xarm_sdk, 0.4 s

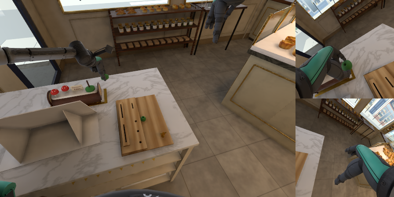R 588 -153 441, 0 0 -100, 100 0 0, 96, tips 15 -12 123, 21 106 124, 4 106 125, -13 107 122, -28 104 102. L 616 303 190, 6 -15 -99, -94 -35 0, 23, tips 15 -20 124, 15 -71 125, 6 -44 69, -9 -41 61, -21 -40 55. Base. Camera 81 10 626, 67 8 -74, 12 -99 0
right.set_servo_cartesian([588.5, -153.5, 440.6, 179.9, -0.1, 90.1])
right.set_gripper_position(850)
right.move_thumb(14.9, -12.0, 123.1)
right.move_index(21.1, 105.6, 124.2)
right.move_middle(4.0, 106.3, 125.3)
right.move_ring(-12.5, 106.7, 121.6)
right.move_little(-28.1, 104.4, 102.2)
left.set_servo_cartesian([615.7, 303.1, 189.9, -179.9, -9.0, -69.3])
left.set_gripper_position(200)
left.move_thumb(14.9, -20.0, 124.4)
left.move_index(15.0, -71.4, 125.4)
left.move_middle(6.3, -43.7, 68.7)
left.move_ring(-9.5, -41.5, 61.1)
left.move_little(-21.2, -39.9, 55.1)
base.move(0.0, 0.0, 0.0)

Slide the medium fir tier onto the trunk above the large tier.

left.set_servo_cartesian([614.6, 398.6, 184.0, -179.9, -8.9, -69.2])
left.set_gripper_position(67)
left.move_thumb(15.1, -25.6, 123.7)
left.move_index(15.0, -65.9, 124.7)
left.move_middle(6.2, -43.7, 69.3)
left.move_ring(-9.6, -41.6, 61.0)
left.move_little(-21.0, -39.8, 54.9)
base.move(0.1, -0.1, 0.0)
